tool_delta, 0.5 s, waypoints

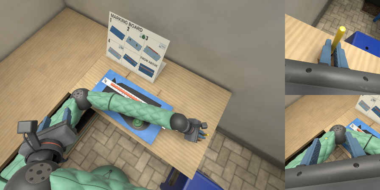R -277 399 79, -35 57 74, 90 -1 43, 55. L 312 744 36, 76 60 -26, -32 0 -95, 8. Camera 820, -2 94 35, 100 2 0

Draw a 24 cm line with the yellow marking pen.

R500500500 L525500482500500499492
